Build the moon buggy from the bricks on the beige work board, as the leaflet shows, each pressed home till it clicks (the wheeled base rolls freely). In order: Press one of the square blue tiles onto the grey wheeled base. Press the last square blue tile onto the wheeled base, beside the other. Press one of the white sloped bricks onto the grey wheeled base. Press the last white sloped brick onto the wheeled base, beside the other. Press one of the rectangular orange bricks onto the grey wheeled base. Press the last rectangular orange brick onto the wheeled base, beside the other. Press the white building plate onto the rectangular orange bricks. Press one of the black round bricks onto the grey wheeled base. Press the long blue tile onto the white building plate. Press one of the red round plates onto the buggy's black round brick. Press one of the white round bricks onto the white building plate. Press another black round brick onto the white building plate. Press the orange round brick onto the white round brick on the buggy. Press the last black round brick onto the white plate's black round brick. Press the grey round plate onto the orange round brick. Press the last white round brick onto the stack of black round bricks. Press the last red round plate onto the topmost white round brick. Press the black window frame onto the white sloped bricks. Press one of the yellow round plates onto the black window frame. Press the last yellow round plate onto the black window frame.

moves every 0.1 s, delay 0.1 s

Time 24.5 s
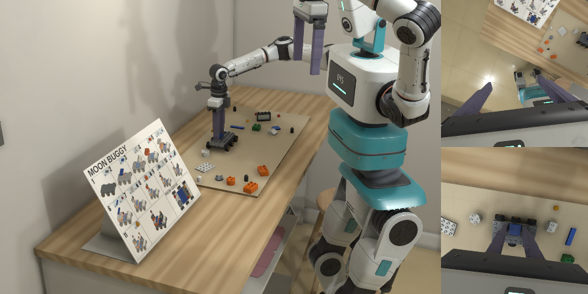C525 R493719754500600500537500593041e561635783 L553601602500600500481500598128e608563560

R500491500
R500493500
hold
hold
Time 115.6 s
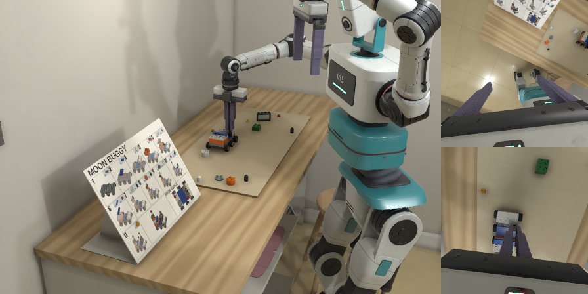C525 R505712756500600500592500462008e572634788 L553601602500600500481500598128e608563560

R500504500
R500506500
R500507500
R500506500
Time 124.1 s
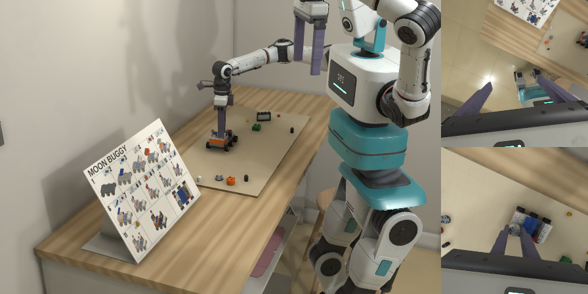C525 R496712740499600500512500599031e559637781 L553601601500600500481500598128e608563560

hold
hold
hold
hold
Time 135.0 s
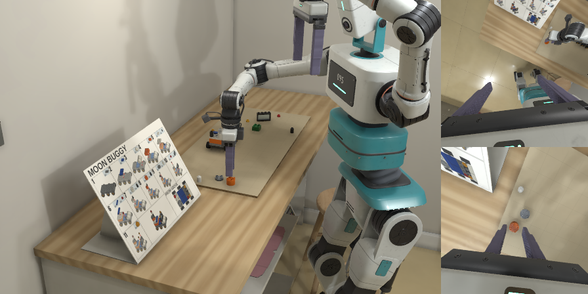C525 R504717670500600500512500599044e530647741 L553601602500600500481500598128e608563560

R501508500
R502510499
R502511499
R501513500
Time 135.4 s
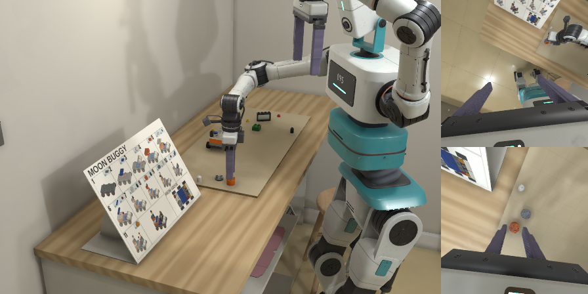C525 R504720670500600500512500599044e530648741 L553601602500600500481500598128e608563560

R501514500
R500511500
R500506500
R500503500
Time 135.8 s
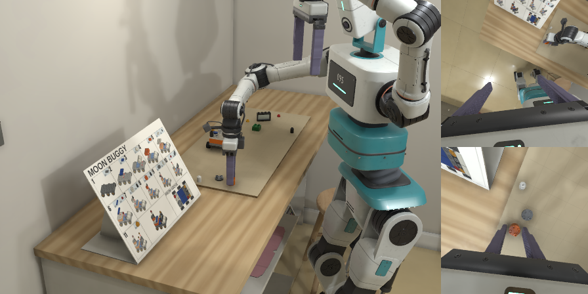C525 R505725670500600500512500599044e531651740 L553601602500600500481500598128e608563560

hold
hold
R500499500500500500493
hold
hold
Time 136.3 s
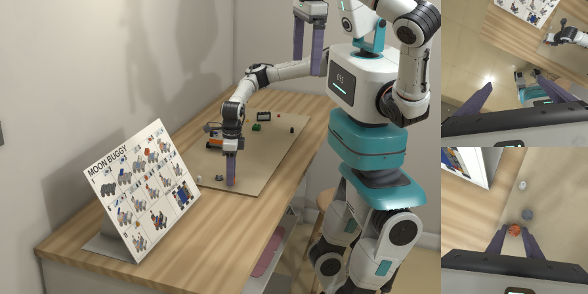C525 R505726670500600500512500599044e531651740 L553601602500600500481500598128e608563560

R500500500500500500493
hold
R500500500500500500493
hold
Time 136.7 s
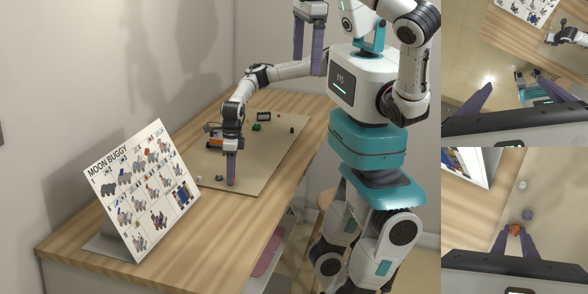C525 R505726670500600500512500599031e531651740 L553601602500600500481500598128e608563560

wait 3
R499490507
R498479516500499500500
R497475529500498499500
R496477542500497499500
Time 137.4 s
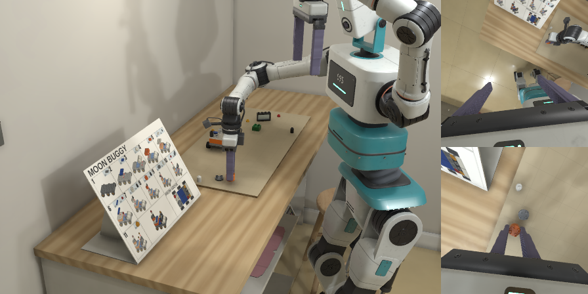C525 R504721673499600500512500599031e531649744 L553601602500600500481500598128e608563560

R494479553500496500500
R493482561500495500500
R492483564500495499500
R493483564501495499500
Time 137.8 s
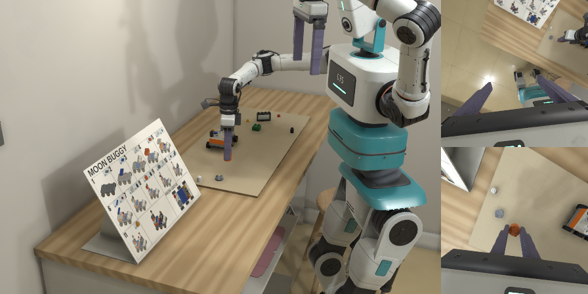C525 R501711700499600499504501600031e543641766 L553601602500600500481500598128e608563560

R493483564501495500500
R493483563501495500500
R494485557501496500500
R494489547500497500500
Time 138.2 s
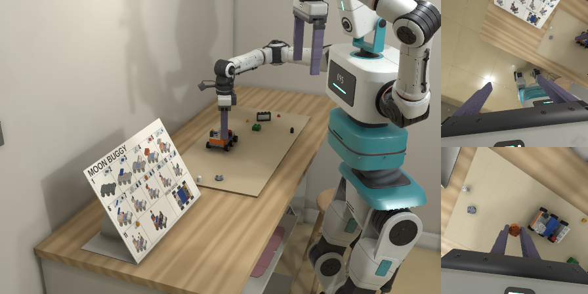C525 R498704725500600499498501600031e553637777 L553601602500600500481500598128e608563560

R496499533500498500500
R497507520501498500500
R499507509
hold
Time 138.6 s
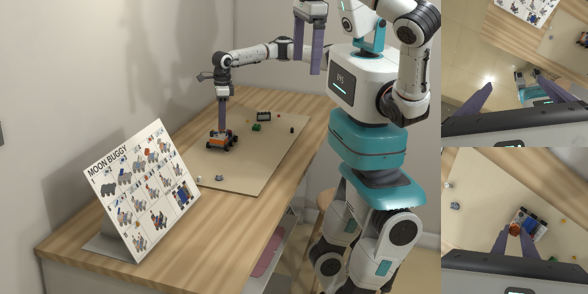C525 R496703740500600499493501600031e559635782 L553601602500600500481500598128e608563560

R500500500
hold
hold
R500501499500501500500
R500503499500502500500
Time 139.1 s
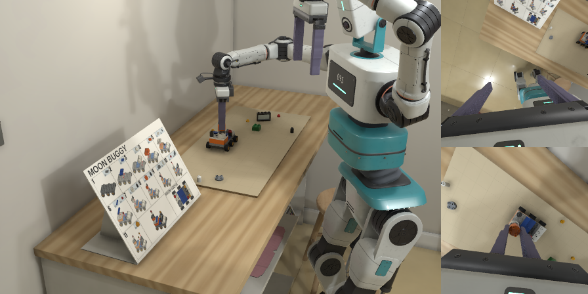C525 R496703741500600500493500600031e559635782 L553601602500600500481500598128e608563560

R500504500
R500504500
R500504500
R500504500
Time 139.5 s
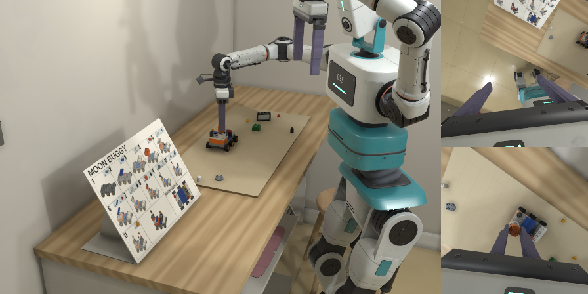C525 R496705741500600500495500600031e559636782 L553601602500600500481500598128e608563560

R500505500
R500507500
R500511500e500499500
R500513501
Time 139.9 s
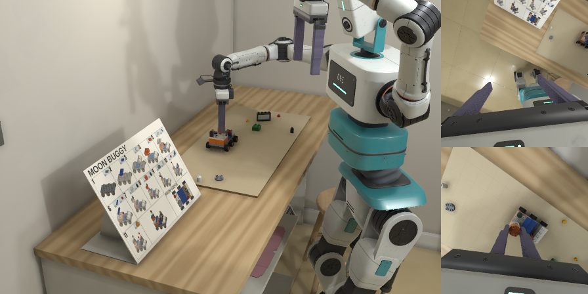C525 R496706740499600500495500600031e559636782 L553601601500600500481500598128e608563560

R501511501
hold
hold
R501506502
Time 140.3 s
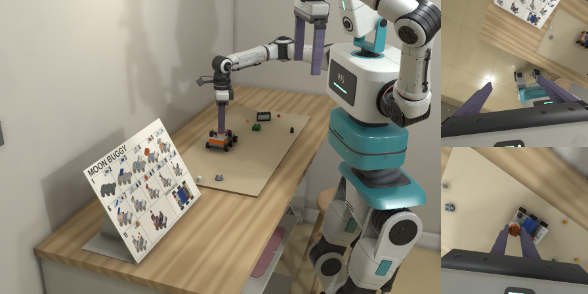C525 R496707740499600500495500600031e559635782 L553601601500600500481500598128e608563560

R501501502500500499510
R501500501
hold
hold
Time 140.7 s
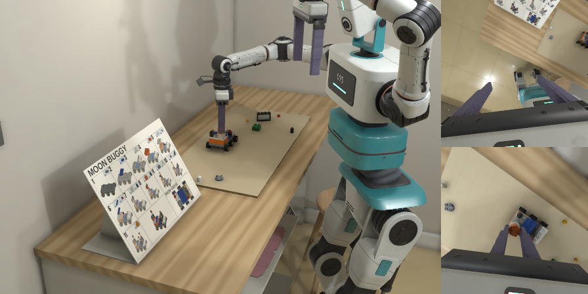C525 R496707740500600500495500600031e559635782 L553601602500600500481500598128e608563560

hold
hold
hold
hold
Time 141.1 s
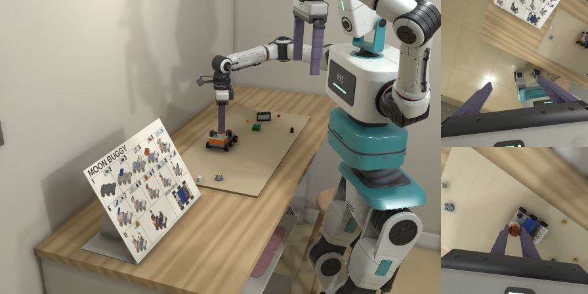C525 R496707740500600500495500600039e559635782 L553601602500600500481500598128e608563560

R500499500
R500495500
R500490501
R501486502
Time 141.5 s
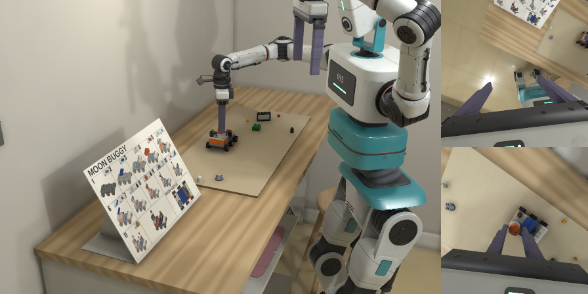C525 R496705740500600500495500600041e559635782 L553601602500600500481500598128e608563560

R504484503500501500500
R514488508500504500500
R526495515500508500493
R540504524500512500500
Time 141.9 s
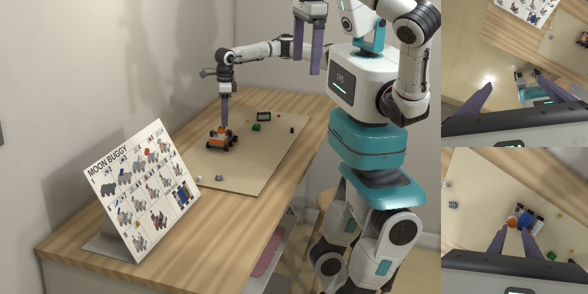C525 R501699743500600500500500600041e562633784 L553601602500600500481500598128e608563560

R550510530500515499500
R554512532500516499500
R555512533500516499500
R556512533499517499495e564483507
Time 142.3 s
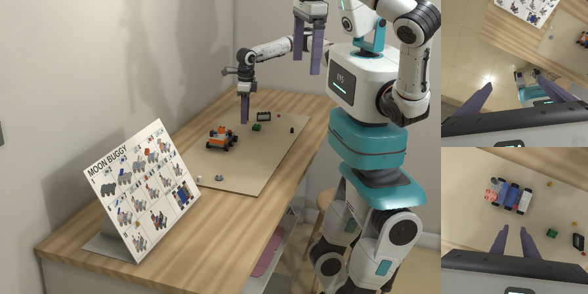C525 R523704757499600500522500598034e584628793 L553601602500600500481500598128e608563560

R556512533499517499500e566483501
R556512533500516499500e561481494
R556512534500516499500e559481488
R555512533500516499500e555484484
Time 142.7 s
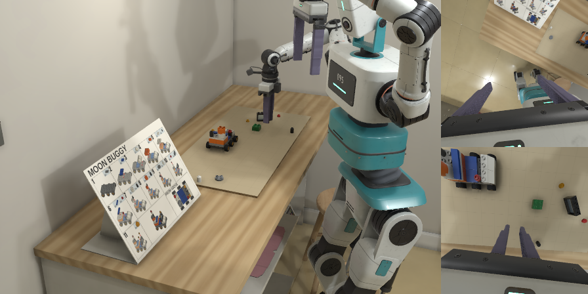C525 R548709772500600500546500589029e613620793 L553601602500600500481500598128e608563560

R552512531500516499500e548486482
R543512526500513500500e535489483
R532511520501509500500e523494487
R518509511501505499500
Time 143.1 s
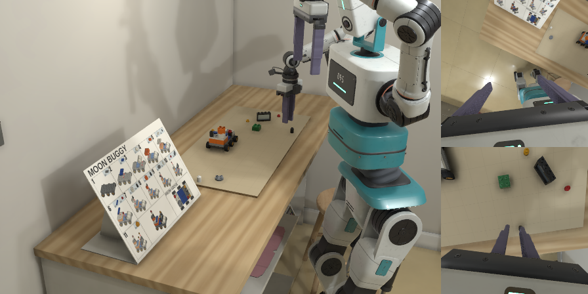C525 R569714784500600499564501577029e635613786 L553601602500600500481500598128e608563560

R507506505
R502503502500501499500
hold
hold
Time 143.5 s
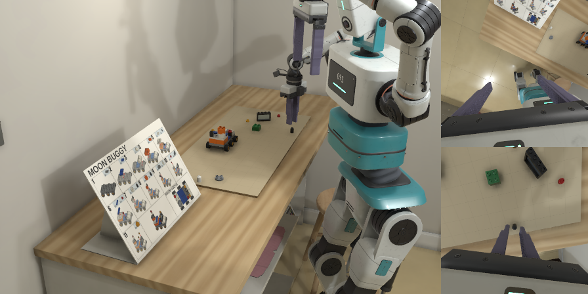C525 R572717786501600500567500574029e637613784 L553601602500600500481500598128e608563560

R501504499
R502508499
R502510499
R502511499500500501500
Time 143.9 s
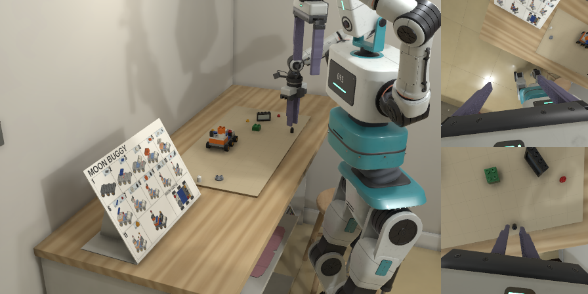C525 R573719786501600500567500574029e637613784 L553601602500600500481500598128e608563560

R501511499
R500510500
R500509500
R500507500
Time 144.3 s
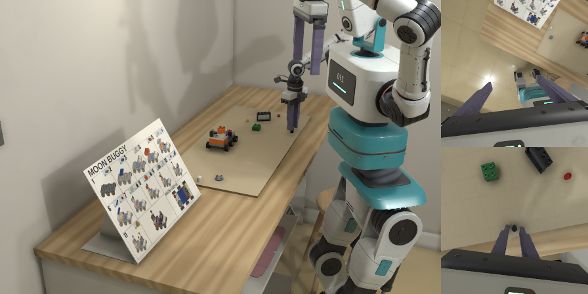C525 R573724786500600500567500574029e635614785 L553601602500600500481500598128e608563560

R500506500e499505501
R500504500
R500502500
R500501500500500500495
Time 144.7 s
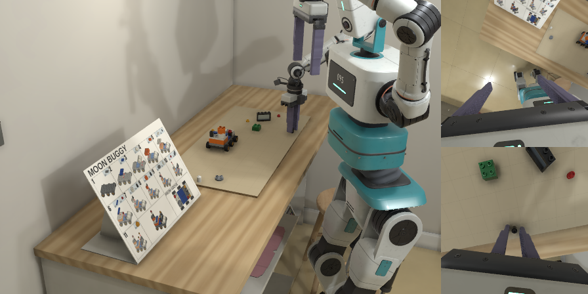C525 R573726786500600500567500574029e635616786 L553601602500600500481500598128e608563560

R500500500
hold
R500500500500500500495
hold
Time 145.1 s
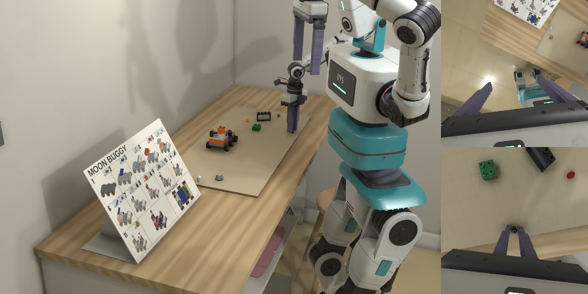C525 R573726786500600500567500574019e634615786 L553601602500600500481500598128e608563560

R500500500500500500495
hold
R500500500500500500495
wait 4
R493493499500499500500
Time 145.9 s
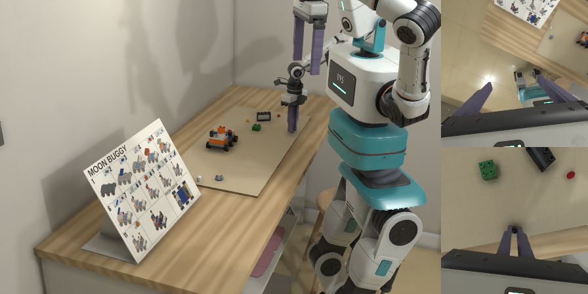C525 R573726786500600500567500574015e634615786 L553601602500600500481500598128e608563560

R484485499
R471476498500497499500
R458470496500495499500e477507511
R446475493500494500500e463513515
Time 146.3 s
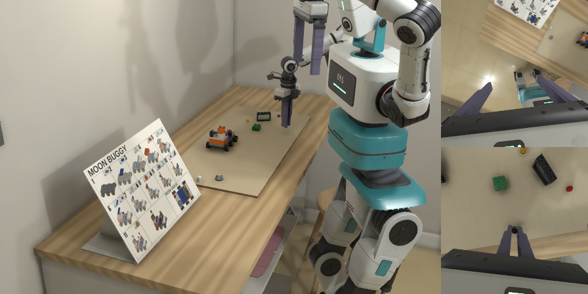C525 R561716785501600500564500577015e628616789 L553601602500600500480500598128e608563560

R438482491500494500500e449515516
R436486487500494500500e442515513
R437487482500494501500e444517508
R439487477501493501500
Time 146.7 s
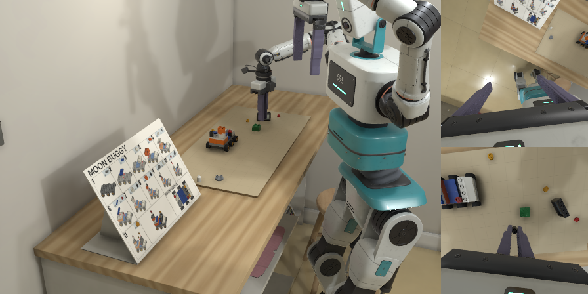C525 R536710780501600499557500582015e610622794 L553601602500600500481500598128e608563561

R441487473501493501500
R444487467500493501500
R447486463500494501500
R450486459500494501500
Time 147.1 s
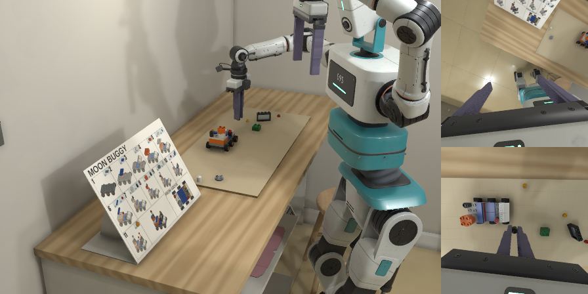C525 R508703764501600500547500588015e578630791 L553601602500600500481500598128e608563560

R453488457500493501500
R460493459501494501500e453503476
R467498465501495501500e462500477
R477500475500497501500e474503482
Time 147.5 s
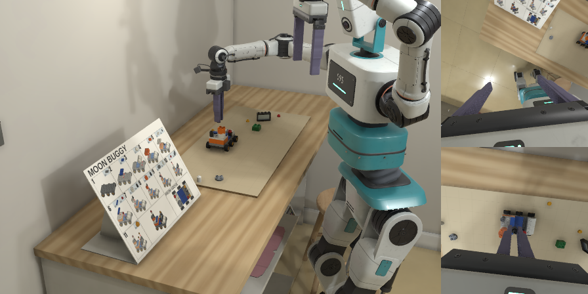C525 R491700748501600500540499592015e560633783 L553601602500600500481500598128e608563560

R487502485499498501500
R494501494
hold
R500500500500500500500
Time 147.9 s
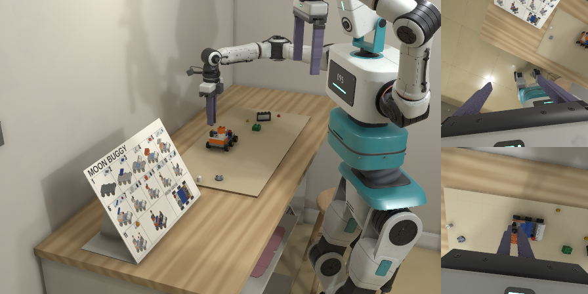C525 R486700743500600500537500593015e553634777 L553601602500600500481500598128e608563560

hold
R500501500
R500504500
R500507499
R500510499
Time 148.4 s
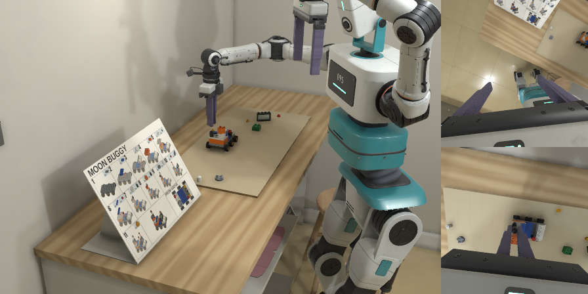C525 R486702742500600500537500593015e553634777 L553601602500600500481500598128e608563560

R500511500
R500509500
R500506500
R500504500
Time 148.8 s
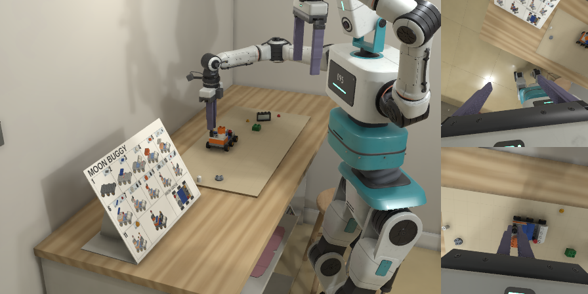C525 R486705742500600500537500593015e553635777 L553601602500600500481500598128e608563560

R500504501
R500504501
R500504500
hold
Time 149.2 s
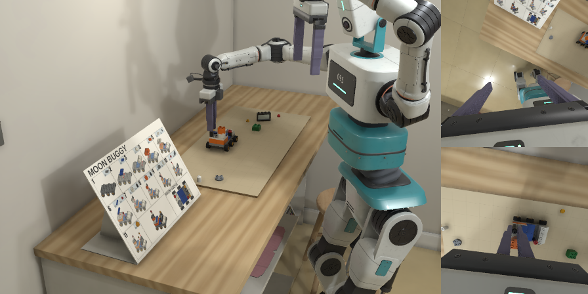C525 R486707742500600500537500593015e553636777 L553601602500600500481500598128e608563560

hold
hold
R500503500
hold
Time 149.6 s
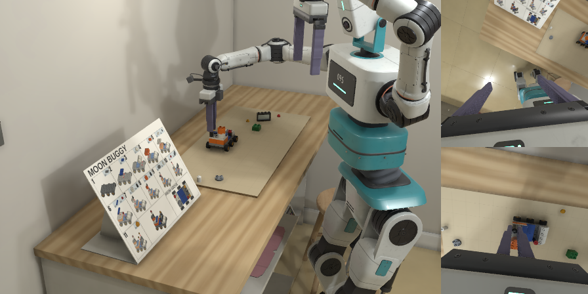C525 R486707742500600500537500593015e553636777 L553601602500600500481500598128e608563560

R500503501
hold
hold
hold
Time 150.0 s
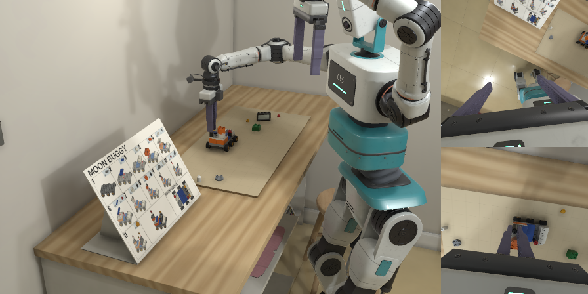C525 R486707742500600500537500593015e553636777 L553601602500600500481500598128e608563560

R500502500
R500500500500500500510
hold
hold
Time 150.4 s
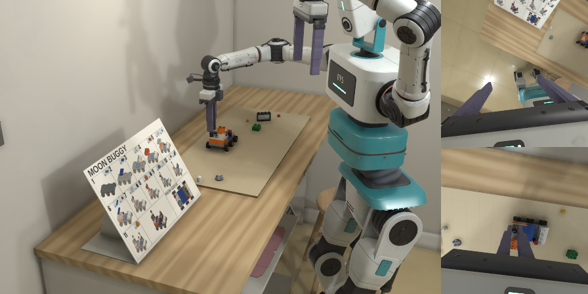C525 R486707742500600500537500593015e553636777 L553601602500600500481500598128e608563560

hold
R500498500
R500490500
R500481499
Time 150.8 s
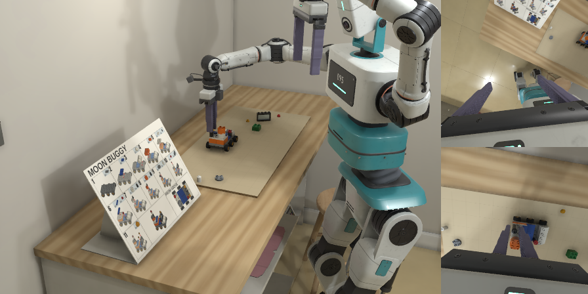C525 R486705742500600500537500593025e553635777 L553601602500600500481500598128e608563560

R501482495500499500500
R502488488
R502494476500497500500
R503499465500495500519
